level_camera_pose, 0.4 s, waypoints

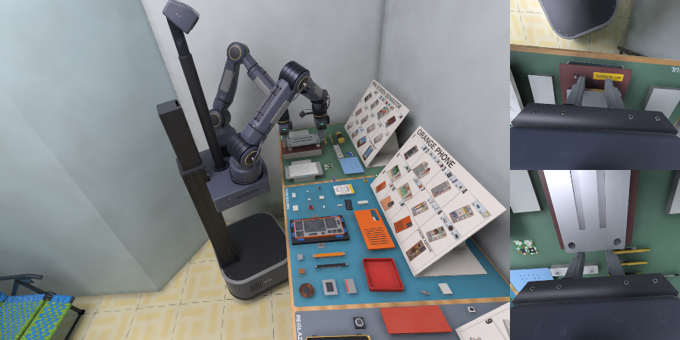R 224 689 1180, 0 100 0, 4 0 100, 34. L 34 689 1189, -4 100 0, 4 0 100, 34. Base. Camera 766, -11 57 81, 98 19 0
R556672545500600500504500600034 L509672547496600500504500600034 B500500500

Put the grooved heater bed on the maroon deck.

R554673545498600500503500600034 L511672547499600500503501600034
